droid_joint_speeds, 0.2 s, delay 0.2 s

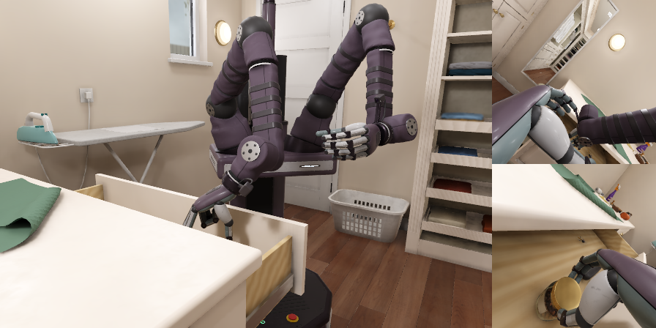R joints -27 55 -30 108 -41 48 148, 555 -287 766, 0 0 -100, -27 -96 0, 52, tips 15 7 140, 23 75 141, 6 73 141, -10 37 57, -23 36 52. L joints -15 34 -25 131 -78 -75 100, 519 5 1017, -27 -95 -12, -96 27 0, 95, tips 15 13 139, 21 -97 141, 4 -97 140, -13 -97 136, -28 -100 121. Torso joints 499. Camera 1292 -356 1134, -95 20 -22, 20 98 1

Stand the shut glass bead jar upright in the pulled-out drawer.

[0.01, 0.01, 0.00, -0.01, 0.00, 0.00, 0.00, 0.68, 0.000, 0.000, 0.000, 0.000, 0.000, 0.000, 0.000, 0.000, 0.000, 0.000, 0.000, 0.000, 0.000, 0.000, 0.000, 0.00, 0.00, 0.00, 0.00, 0.00, 0.00, 0.00, 0.16, 0.000, 0.000, 0.000, 0.000, 0.000, 0.000, 0.000, 0.000, 0.000, 0.000, 0.000, 0.000, 0.000, 0.000, 0.000, 0.000]
